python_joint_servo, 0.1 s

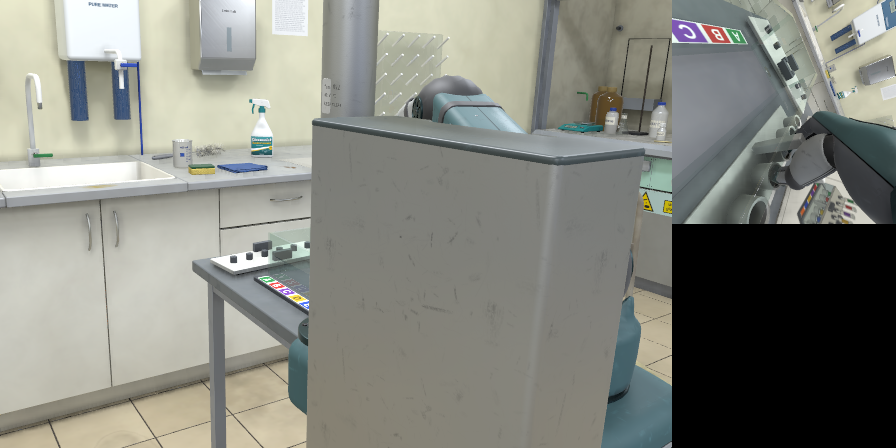R joints -63 65 59 15 -31, 407 680 35, 34 -1 -94, 5 100 0, 7, tips 15 31 125, 15 63 126, 6 43 75. Torso joints 670. Base. Camera -440 -316 464, 58 77 -25, 80 -60 3
arm.servo_j([-1.104, 1.131, 1.037, 0.253, -0.535])
arm.gripper.move(0.007)
arm.move_thumb(0.015, 0.031, 0.125)
arm.move_index(0.015, 0.063, 0.126)
arm.move_middle(0.006, 0.043, 0.075)
torso.move(0.670)
base.move(0.000, 0.000, 0.000)

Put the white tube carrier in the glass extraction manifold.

arm.servo_j([-1.104, 1.130, 1.037, 0.253, -0.535])
arm.gripper.move(0.000)
arm.move_thumb(0.016, 0.046, 0.120)
arm.move_index(0.017, 0.050, 0.121)
arm.move_middle(0.006, 0.043, 0.072)
